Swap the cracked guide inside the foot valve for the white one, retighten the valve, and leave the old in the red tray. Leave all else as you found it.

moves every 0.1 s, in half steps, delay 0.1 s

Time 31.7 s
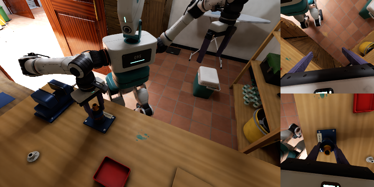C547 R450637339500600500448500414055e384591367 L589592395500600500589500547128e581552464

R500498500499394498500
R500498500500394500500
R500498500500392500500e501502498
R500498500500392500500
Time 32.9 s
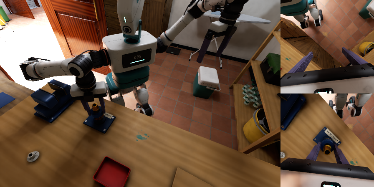C547 R450636339500600500596500529055e384595365 L589592395500600500589500546128e581552464

R500498500500400500500
R500500500500438500500
R500500500500476500500
hold
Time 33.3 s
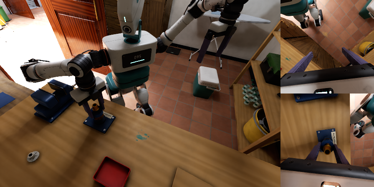C547 R450636339500600500564500577055e385596364 L589592395500600500589500547128e581552464

hold
R500502500500502500511
R500504500
hold
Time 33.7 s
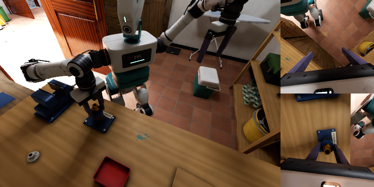C547 R450636339500600500563500577055e385597364 L589592395500600500589500547128e581552464

R500498500
R500480500e505484503
R500462500
R500454500
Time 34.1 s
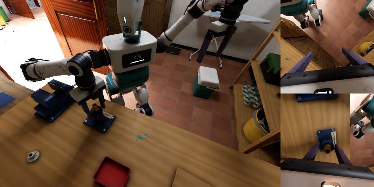C547 R450634339500600500564500577066e385595364 L589592395500600500589500547128e581552464

R500458500
R500474500
hold
hold
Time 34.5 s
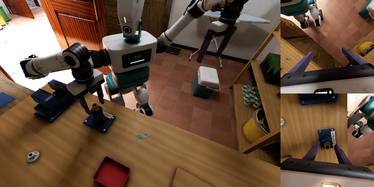C547 R450626339500600500564500577066e387592364 L589592395500600500589500547128e581552464

R500500500500500500460
R500500500500500500460
R500500500500500500460
R500500500500500500460
R500500500500500500468
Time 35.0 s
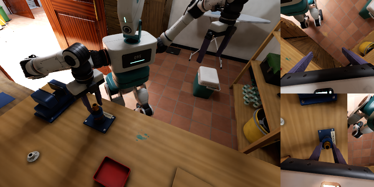C547 R450626339500600500564500577032e387592364 L589592395500600500589500547128e581552464

hold
hold
hold
hold
